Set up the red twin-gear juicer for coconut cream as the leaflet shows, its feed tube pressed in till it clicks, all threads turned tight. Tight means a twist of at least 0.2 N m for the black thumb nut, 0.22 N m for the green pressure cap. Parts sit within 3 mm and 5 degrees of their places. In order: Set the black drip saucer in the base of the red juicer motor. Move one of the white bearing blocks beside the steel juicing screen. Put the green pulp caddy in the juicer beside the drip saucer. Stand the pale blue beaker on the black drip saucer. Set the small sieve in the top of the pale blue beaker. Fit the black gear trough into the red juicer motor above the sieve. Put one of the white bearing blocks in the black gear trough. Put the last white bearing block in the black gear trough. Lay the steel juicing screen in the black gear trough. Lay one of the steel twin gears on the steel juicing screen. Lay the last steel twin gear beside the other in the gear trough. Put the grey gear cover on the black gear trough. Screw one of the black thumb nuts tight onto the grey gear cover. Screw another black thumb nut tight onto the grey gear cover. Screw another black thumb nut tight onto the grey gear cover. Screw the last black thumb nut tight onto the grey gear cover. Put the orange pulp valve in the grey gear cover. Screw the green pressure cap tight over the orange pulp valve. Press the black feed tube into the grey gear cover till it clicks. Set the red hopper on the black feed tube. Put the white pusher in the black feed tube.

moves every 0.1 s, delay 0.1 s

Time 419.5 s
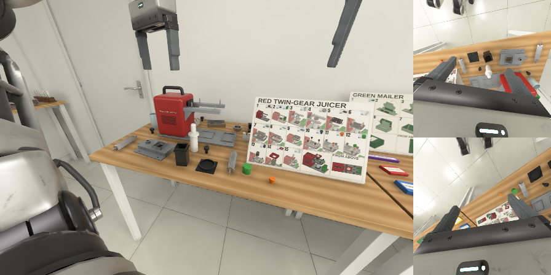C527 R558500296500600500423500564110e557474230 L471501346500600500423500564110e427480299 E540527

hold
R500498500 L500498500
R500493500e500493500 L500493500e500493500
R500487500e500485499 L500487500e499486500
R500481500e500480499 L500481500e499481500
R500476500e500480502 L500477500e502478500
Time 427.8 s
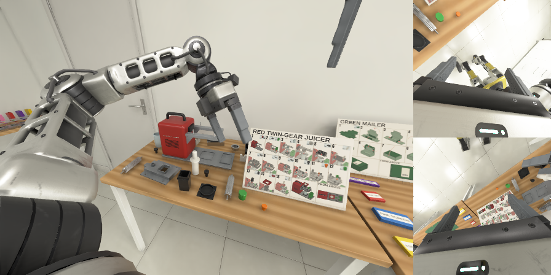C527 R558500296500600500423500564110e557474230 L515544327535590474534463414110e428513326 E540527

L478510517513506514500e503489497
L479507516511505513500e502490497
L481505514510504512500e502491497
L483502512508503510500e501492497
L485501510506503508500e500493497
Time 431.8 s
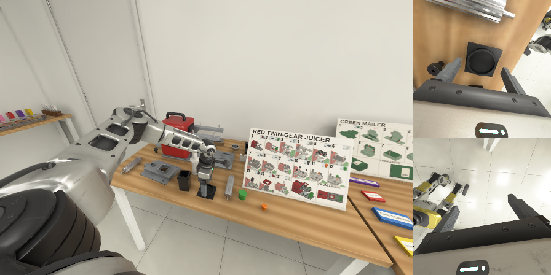C527 R613548243500600500600500500110e610505172 L501629367500600500473500404090e448537337 E540527

L500507500
hold
hold
L501500500500500500460
L500500500500500500460
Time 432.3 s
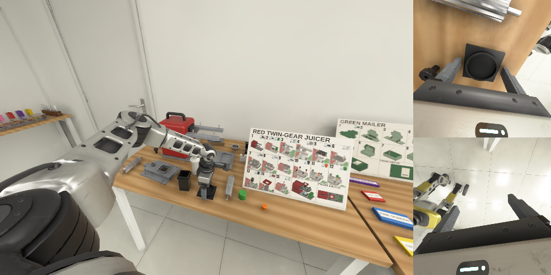C527 R613547243500600500600500500110e610505172 L501632367500600500473500404087e448538337 E540527

L500500500500500500460
L500500500500500500490
L500500500500500500490
L500500500500500500490
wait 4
L500486499
L499470497
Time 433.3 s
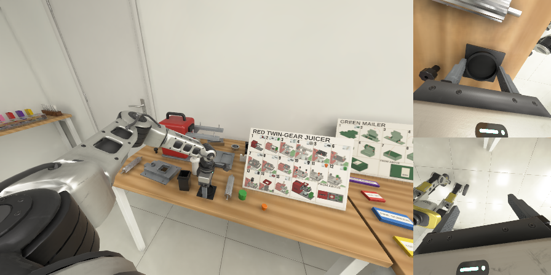C527 R613548243500600500600500500110e610505172 L501630367500600500473500404069e447537337 E540527

L497453491500497500500e477485495
L494443485500495500500e471483492
L492438482500494500500
L492437481499494501500
L493437481499493501500
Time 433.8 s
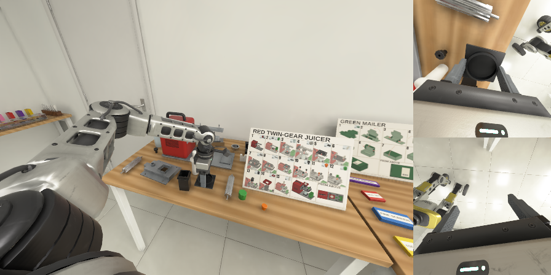C527 R613547243500600500600500500110e610505172 L498604360501600501480501402069e433528332 E540527

L493437481499493501500
L492437480500492501500
L492437479500492501500
L492438478499492500500e491481491
L492441478499493500500e495479492
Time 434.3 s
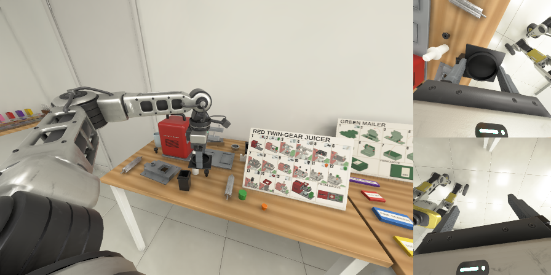C527 R613547243500600500600500500110e610505172 L494567349500600501495501400069e425520327 E540527

L493450481499494501500
L494463486499496501500
L497480493
hold
L500499500500499500500
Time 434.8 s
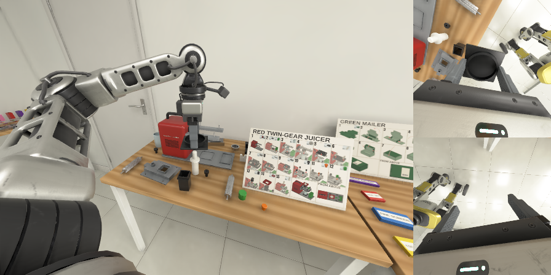C527 R613548243500600500600500500110e610505172 L492550342499600500501500400069e425516326 E540527

L500500500
hold
B499500501
B492500509
B479500524
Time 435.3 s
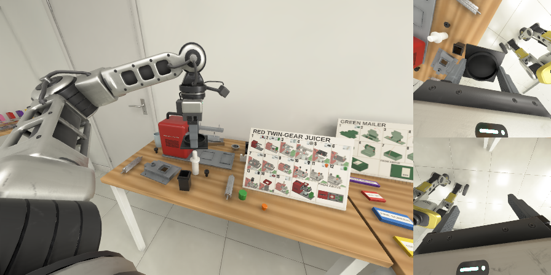C527 R613548243500600500600500500110e609505171 L491551342499600500502500400069e424516325 E540527

R498499499 B464499540
R496498499 L496499498 B451498553
B444497561
B442496564
L500499499 B445496561
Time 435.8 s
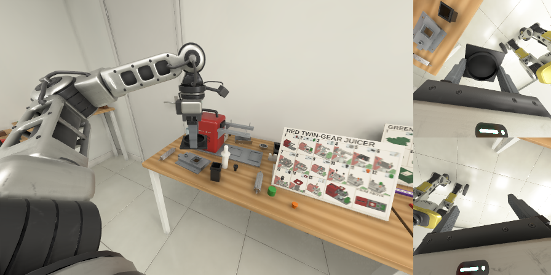C527 R613547243500600500600500500110e611505172 L491551342500600500502500400069e429516329 E540527

B452497553
B464499541
R502501501 B478500526
L503501502 B494500511
R503502500 L504501502 B507500508
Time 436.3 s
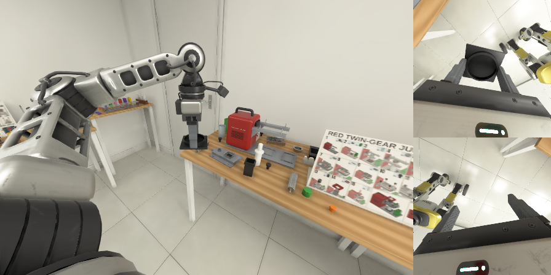C527 R613547243500600500600500500110e610505172 L491550342500600501502501400069e425516326 E540527

B519500516
R500500502 B529500529
L499501501 B538501541
B546502551
L499500501 B553503559
